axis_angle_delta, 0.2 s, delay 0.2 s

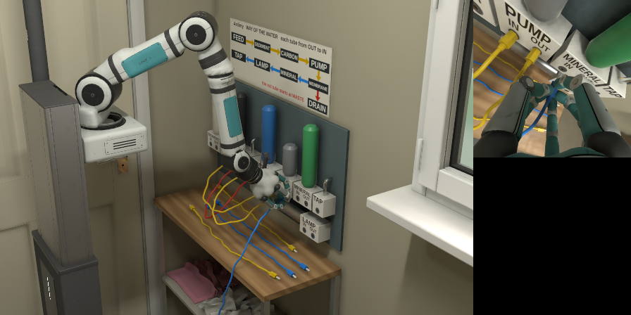R 564 -253 1011, 71 0 -70, -22 -95 -22, 9, tips 0 -10 140, 17 -6 146, 6 10 142, -9 13 144, -13 -7 143. Base. Camera -578 -1834 1956, 48 79 -38, 85 -52 -1

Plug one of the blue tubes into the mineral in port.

position: 0.1 0.0 0.0; rotation: -0.59 -0.73 -0.35 0.1; gripper: 1.6; thumb: 0.0 1.8 -1.4; index: -3.7 1.3 -3.3; middle: -1.8 -2.6 -2.8; ring: 2.1 -2.9 -3.0; little: 3.2 1.3 -3.0
base: 0.0 0.0 0.0
